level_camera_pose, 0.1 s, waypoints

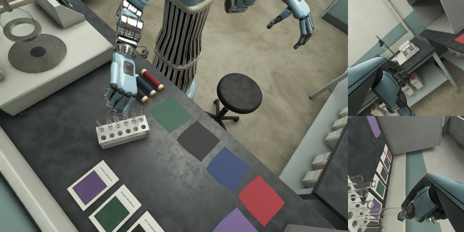R -113 533 278, -57 77 -29, 34 -9 -93, 0, tips 17 72 126, 17 101 127, 7 68 69, -10 64 60, -21 62 53. L 510 456 618, 0 100 0, -72 0 70, 108, tips 16 -23 126, 25 -155 127, 6 -155 127, -11 -156 122, -28 -156 103. Camera 754, 13 89 44, 99 -14 0
R472633319443577471534491407000t500500500i500500500m500500500r500500500l500500500 L628614405500600500428500570108t500500500i500500500m500500500r500500500l500500500

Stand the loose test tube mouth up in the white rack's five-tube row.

R472638320441576472534491406000t500504499i500495499m500500501r500499501l501499501
